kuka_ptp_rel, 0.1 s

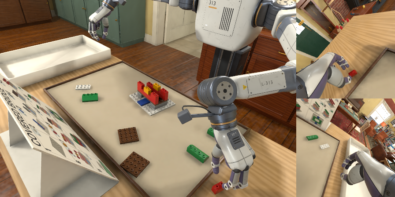R joints 92 80 -85 116 65 -73 52, 520 -392 181, -1 -1 -100, 98 -22 0, 17, tips 15 30 124, 24 63 125, 7 63 125, -10 40 66, -21 39 60. L joints 76 39 -79 67 43 -95 100, 676 386 60, -1 -1 -100, -30 -95 1, 27, tips 15 -26 124, 24 -67 126, 6 -68 126, -10 -40 66, -21 -39 59. Torso joints 653. Base. Camera 1029 460 519, -57 -57 -59, -72 69 3

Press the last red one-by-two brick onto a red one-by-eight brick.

L: PTP_REL {A1 -0.18, A2 -0.21, A3 -0.10, A4 -0.24, A5 -0.36, A6 -0.08, A7 0.63}
L: GRIP(26.6)
